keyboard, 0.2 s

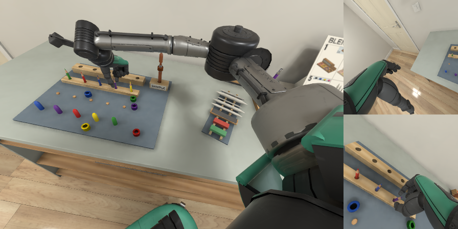R -184 349 440, -3 100 0, 16 0 99, 10, tips 15 29 124, 15 65 125, 7 43 74, -10 40 66, -21 39 60. L -450 -86 94, 0 100 0, 76 0 -65, 96, tips 15 12 123, 21 -106 124, 4 -106 125, -13 -107 122, -28 -104 102. Base. Head -32 39. Camera 1204, 9 76 64, 99 -12 0

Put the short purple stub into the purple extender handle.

R> f4 w1 x1
